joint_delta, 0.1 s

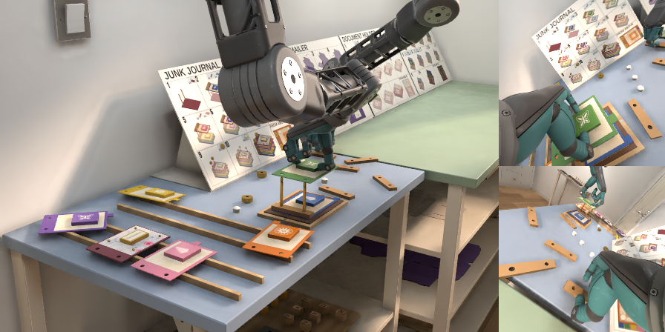R joints 22 45 -50 59 98 -70 -121, 385 -360 15, 0 1 -100, -32 95 1, 17, tips 17 24 107, 17 69 108, 6 44 74, -10 40 66. L joints -22 5 -69 99 -56 -83 89, 150 -68 87, 0 -2 -100, -96 -28 0, 25, tips 17 -19 107, 17 -74 107, 6 -45 63, -10 -42 56. Torso joints 648. Base. Camera -704 787 496, 74 -60 -32, -63 -78 0

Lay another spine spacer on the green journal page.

R500500500500500500500499t500500500i500500500m500500500r500500500 L502499501492501505504485t500495499i501505499m500500500r500500500 B500500500
